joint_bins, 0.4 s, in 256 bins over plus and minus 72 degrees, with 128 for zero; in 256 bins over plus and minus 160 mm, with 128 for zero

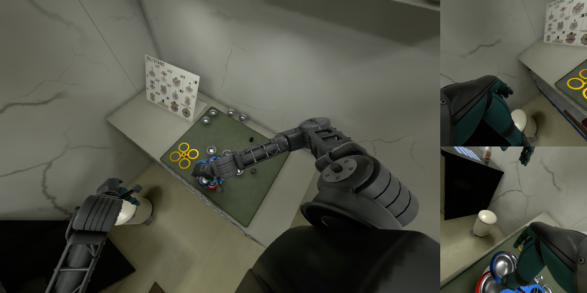R joints 18 55 -59 127 17 -57 45, 386 -141 966, 0 0 -100, 90 44 0, 42, tips 15 7 125, 15 86 126, 7 43 74, -10 40 66. L joints 49 37 -61 115 28 -87 63, 527 102 1107, 0 0 -100, -100 0 0, 96, tips 15 12 123, 21 -106 124, 4 -106 125, -13 -107 122. Torso joints 529. Base. Camera 201 -48 1673, 29 -35 -89, -76 -65 0

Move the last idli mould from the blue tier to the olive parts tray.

125 128 128 125 123 134 130 112 128 128 128 128 128 128 128 128 128 128 128 128 128 128 128 128 128 128 128 255 128 128 128 128 128 128 128 128 128 128 128 128 128 128 128 128
